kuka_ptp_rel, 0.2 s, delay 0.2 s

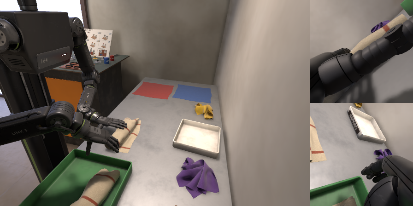R joints 5 43 -16 114 49 -65 -8, 458 -232 926, 1 0 -100, 82 58 1, 81, tips 12 -11 103, 18 88 105, 3 90 105, -10 91 102, -23 87 86. L joints 3 17 -70 93 -63 -66 95, 372 4 796, 51 0 -86, -86 -1 -51, 81, tips 102 -1 26, 22 -122 80, 4 -129 85, -14 -122 81, -32 -103 72. Torso joints 830. Base. Camera 755 -643 1383, -22 85 -48, 97 26 3

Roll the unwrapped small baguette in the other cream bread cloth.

L: PTP_REL {A1 0.79, A2 -0.38, A3 0.68, A4 -0.52, A5 1.65, A6 0.71, A7 -1.02}
L: SET_index({index_x 0.0, index_y 0.5, index_z 0.9})
